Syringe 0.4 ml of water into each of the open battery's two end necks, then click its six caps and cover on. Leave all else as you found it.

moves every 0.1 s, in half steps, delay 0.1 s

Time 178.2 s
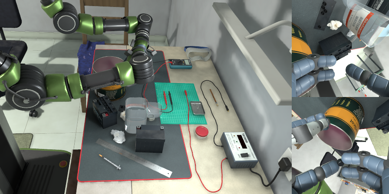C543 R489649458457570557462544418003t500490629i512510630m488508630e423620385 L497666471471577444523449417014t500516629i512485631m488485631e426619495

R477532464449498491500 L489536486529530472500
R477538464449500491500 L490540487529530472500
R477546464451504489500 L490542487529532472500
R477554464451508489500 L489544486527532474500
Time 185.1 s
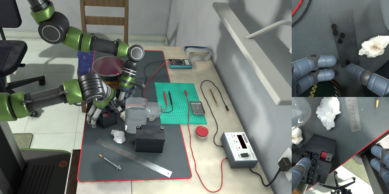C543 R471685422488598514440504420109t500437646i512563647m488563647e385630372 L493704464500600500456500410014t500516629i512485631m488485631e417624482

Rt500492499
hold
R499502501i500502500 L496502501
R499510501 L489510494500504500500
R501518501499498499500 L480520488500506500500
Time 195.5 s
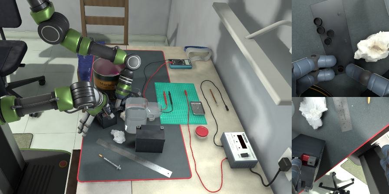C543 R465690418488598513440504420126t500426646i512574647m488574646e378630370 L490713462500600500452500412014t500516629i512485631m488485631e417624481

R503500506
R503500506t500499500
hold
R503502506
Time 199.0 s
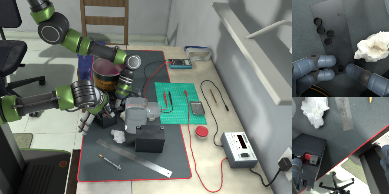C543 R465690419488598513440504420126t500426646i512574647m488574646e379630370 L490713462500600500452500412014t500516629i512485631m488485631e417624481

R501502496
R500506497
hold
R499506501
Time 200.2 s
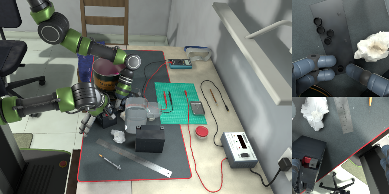C543 R466690418488598514440504420126t500424645i512574647m488574646e379630370 L490713462500600500452500412014t500516629i512485631m488485631e417624481

R496504501t500502501
hold
R496504504
R494504506t500503501
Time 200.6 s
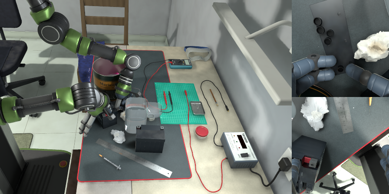C543 R466691418489598514440505420126t500424645i512574647m488574646e379630370 L490713462500600500452500412014t500516629i512485631m488485631e417624481

hold
R494504506
R494504506
R494504506
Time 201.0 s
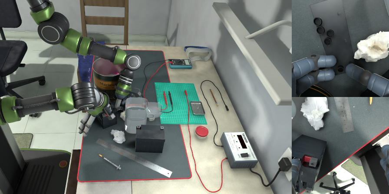C543 R466690418489598514440505420126t500425645i512574647m488574646e379630370 L490713462500600500452500412014t500516629i512485631m488485631e417624481

hold
R496504504
Rt500503501
hold
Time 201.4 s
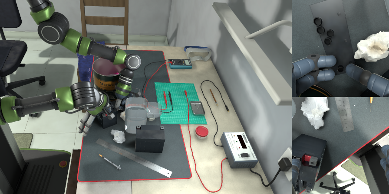C543 R465690419489598514440505420126t500424645i512574647m488574646e378630370 L490713462500600500452500412014t500516629i512485631m488485631e417624481

hold
R497502503
R497500503
R497498503
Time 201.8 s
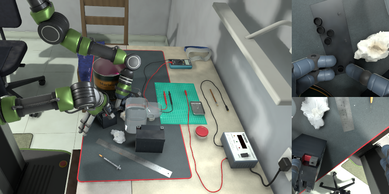C543 R465690419489598514440505420126t500425645i512574647m488574646e378630370 L490713462500600500452500412014t500516629i512485631m488485631e417624481

R496498501
R496496501
R496494501
R494490500
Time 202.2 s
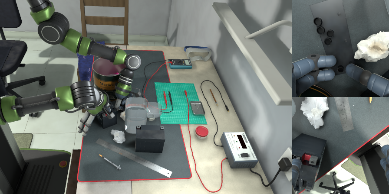C543 R465690419488598514440504420126t500426646i512574647m488574646e378630370 L490713462500600500452500412014t500516629i512485631m488485631e417624481

R494490500
R493490498t500499500
R493492498
R493494498t500498499
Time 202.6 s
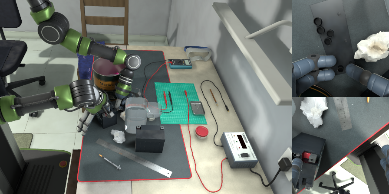C543 R464689418488598513440503420126t500426646i512574647m488574646e378630370 L490713462500600500452500412014t500516629i512485631m488485631e417624481

hold
hold
hold
R499502501
R500506500
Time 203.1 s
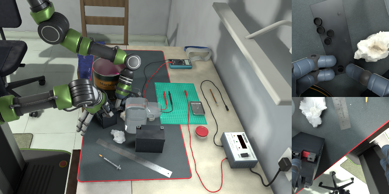C543 R464688418488598513440503420126t500425645i512574647m488574646e377630370 L490713462500600500452500412014t500516629i512485631m488485631e417624481

R501508499
R501510499
R500508500
R499506501
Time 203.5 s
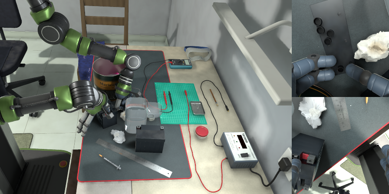C543 R464689418488598513441503420126t500425645i512574647m488574646e378630370 L490713462500600500452500412014t500516629i512485631m488485631e417624481

R499506501
hold
R499504501
R499504501
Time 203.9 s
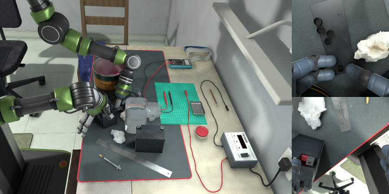C543 R464690417488598513440504420126t500425645i512574647m488574646e378630370 L490713462500600500452500412014t500516629i512485631m488485631e417624481

hold
R497504503
R497504503
R497504506
Rt500501501
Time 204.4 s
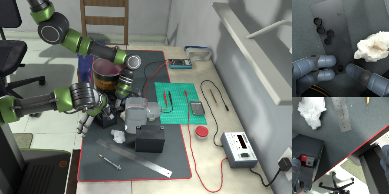C543 R464690418488598514441504420126t500424645i512574647m488574646e378630370 L490713462500600500452500412014t500516629i512485631m488485631e417624481

R497502506
R497502506
hold
R500502506
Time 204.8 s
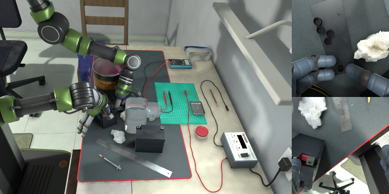C543 R464690418488598514441504420126t500425646i512574647m488574646e378630370 L490713462500600500452500412014t500516629i512485631m488485631e417624481

hold
R501502504
R501502504
hold
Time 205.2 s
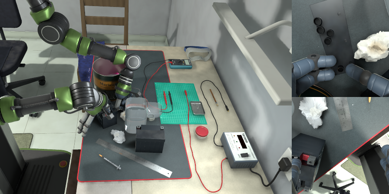C543 R465690418488598514441504420126t500425646i512574647m488574646e378630370 L490713462500600500452500412014t500516629i512485631m488485631e417624481

hold
hold
hold
hold
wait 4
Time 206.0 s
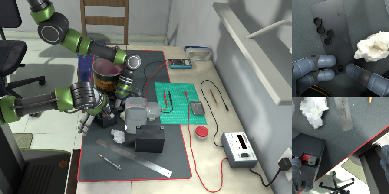C543 R465690419488598514441504420126t500425646i512574647m488574646e378630370 L490713462500600500452500412014t500516629i512485631m488485631e417624481

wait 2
R497500503
R497498503t500501499
R497496503
R499494501
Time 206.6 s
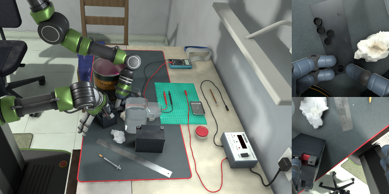C543 R465690419488598514441504420126t500425646i512574647m488574646e378630370 L490713462500600500452500412014t500516629i512485631m488485631e417624481

R496494499
R493494496t500499500
R490498496
R490502496t500499501
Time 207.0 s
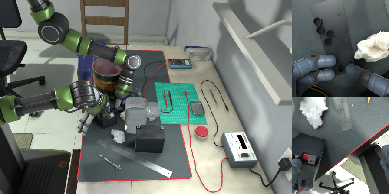C543 R465689418488598513440504420126t500426645i512574647m488574646e378630370 L490713462500600500452500412014t500516629i512485631m488485631e417624481

hold
R496502499
hold
hold
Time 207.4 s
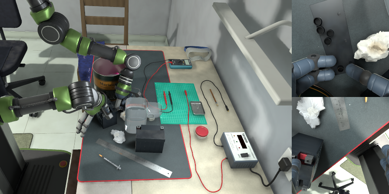C543 R464690417488598513440503420126t500424646i512574647m488574646e377630370 L490713462500600500452500412014t500516629i512485631m488485631e417624481

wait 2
R499502501
hold
R500504503
R500504503
R500504503
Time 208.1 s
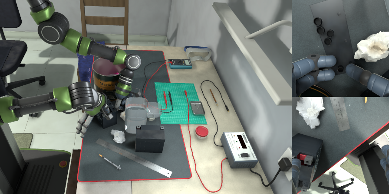C543 R464690417488598513440503420126t500425646i512574647m488574646e377630370 L490713462500600500452500412014t500516629i512485631m488485631e417624481

hold
R500502503
R501502504
hold
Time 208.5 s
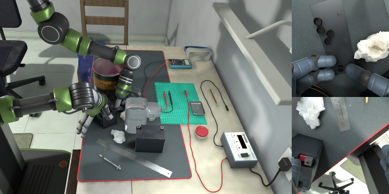C543 R464690417488598513441504420126t500425646i512574647m488574646e377630370 L490713462500600500452500412014t500516629i512485631m488485631e417624481

R501502504
R501502504t500500499
R503502503
R503502503t500500499
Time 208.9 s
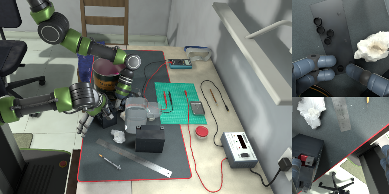C543 R464690418488598514441504420126t500425646i512574647m488574646e378630370 L490713462500600500452500412014t500516629i512485631m488485631e417624481

hold
hold
Rt500499500
hold
hold
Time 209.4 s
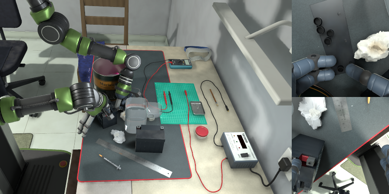C543 R465691418488598514441504420126t500425645i512574647m488574646e378630370 L490713462500600500452500412014t500516629i512485631m488485631e417624481

R499502504t500499500
hold
R500502506
R500502506
hold
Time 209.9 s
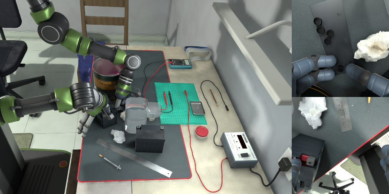C543 R465691418488598514441504420126t500425645i512574647m488574646e378630370 L490713462500600500452500412014t500516629i512485631m488485631e417624481

R500502506
hold
hold
Rt500498500
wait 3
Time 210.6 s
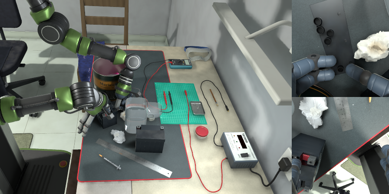C543 R465690419488598514441504420126t500424646i512574647m488574646e378630370 L490713462500600500452500412014t500516629i512485631m488485631e417624481

R500500503
R501500504t500500499
hold
R503500506
Rt500500499
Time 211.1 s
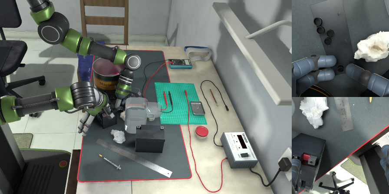C543 R465690419488598514441504420126t500424645i512574647m488574646e378630370 L490713462500600500452500412014t500516629i512485631m488485631e417624481

hold
R500500503t500501500
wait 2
R499496501t500500501
R500492500
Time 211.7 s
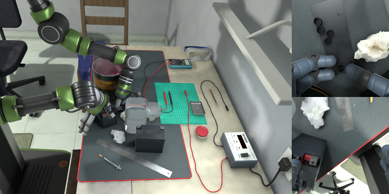C543 R465690419488598513441504420126t500425645i512574647m488574646e379630370 L490713462500600500452500412014t500516629i512485631m488485631e417624481

R497488497
R493486496
hold
hold
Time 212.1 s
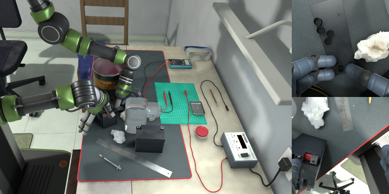C543 R465689419488598513440504420126t500425646i512574647m488574646e379630370 L490713462500600500452500412014t500516629i512485631m488485631e417624481

hold
hold
R496502499
R493504496
R492504494
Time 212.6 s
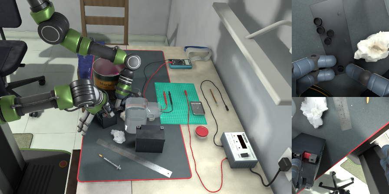C543 R465688418488598513440503420126t500425646i512574647m488574646e378630370 L490713462500600500452500412014t500516629i512485631m488485631e417624481

R490506493
R493508496
R494508497
R497508500
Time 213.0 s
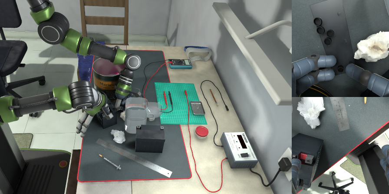C543 R464689417488598513440504420126t500425646i512574647m488574646e377630370 L490713462500600500452500412014t500516629i512485631m488485631e417624481

R499506501
hold
R500504503
hold
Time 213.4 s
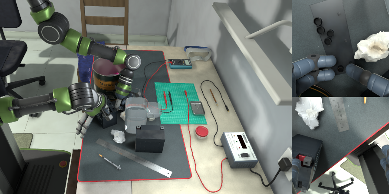C543 R464690417488598513440503420126t500425646i512574647m488574646e377630370 L490713462500600500452500412014t500516629i512485631m488485631e417624481

R500502503
hold
R500502503
R501500504
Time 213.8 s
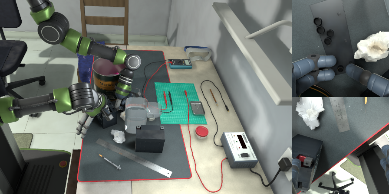C543 R464690417488598514440504420126t500425646i512574647m488574646e377630370 L490713462500600500452500412014t500516629i512485631m488485631e417624481

hold
R501500504
R501500504
R503500506
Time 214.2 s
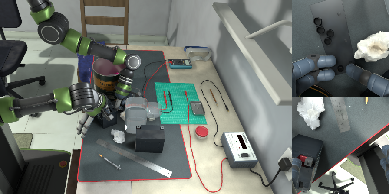C543 R464690417488598514441504420126t500425646i512574647m488574646e377630370 L490713462500600500452500412014t500516629i512485631m488485631e417624481

Rt500499499
R503502506
R503502506
hold
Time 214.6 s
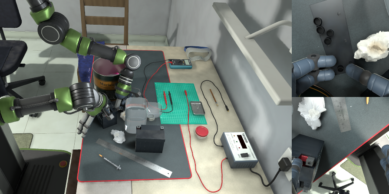C543 R465690417488598514441504420126t500427646i512574647m488574646e378630370 L490713462500600500452501412014t500516629i512485631m488485631e417624481

R503502506t500496498
hold
Rt500495498
Rt500494498
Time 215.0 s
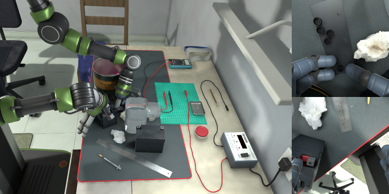C543 R465690418488598514441504420126t500428646i512574647m488574646e378630370 L490713462500600500452501412014t500516629i512485631m488485631e417624481

hold
Rt500494498
hold
hold
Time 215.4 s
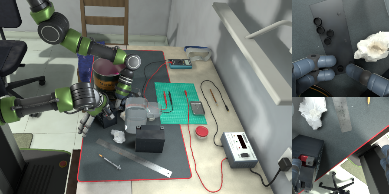C543 R465690418488598514441504420126t500425646i512574647m488574646e378630370 L490713462500600500452500412014t500516629i512485631m488485631e417624481

hold
R501500504
hold
R501498504
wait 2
Rt500496498
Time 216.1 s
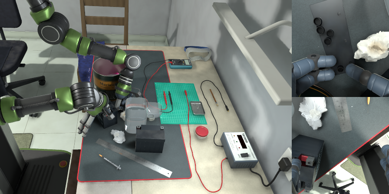C543 R465690418488598514441504420126t500424645i512574647m488574646e378630370 L490713462500600500452500412014t500516629i512485631m488485631e417624481

R499500501
Rt500500499
Rt500501500
Rt500503501
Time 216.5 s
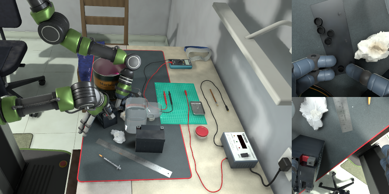C543 R465690418488598513441504420126t500421644i512574647m488574646e379630370 L490713462500600500452500412014t500516629i512485631m488485631e417624481

Rt500503502
Rt500503502
hold
Rt500502501
